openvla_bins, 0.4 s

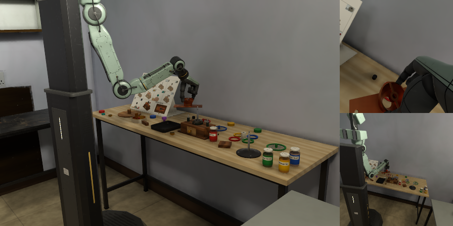R 113 -91 1934, -4 94 33, 75 -19 63, 45, tips 20 12 149, 20 98 150, 8 54 76, -14 52 67. Base. Camera 1391, -3 -97 -25

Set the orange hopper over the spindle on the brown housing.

139 118 74 130 185 143 65 128 128 128 128 128 128 128 128 128 128 128 128 128 128 128
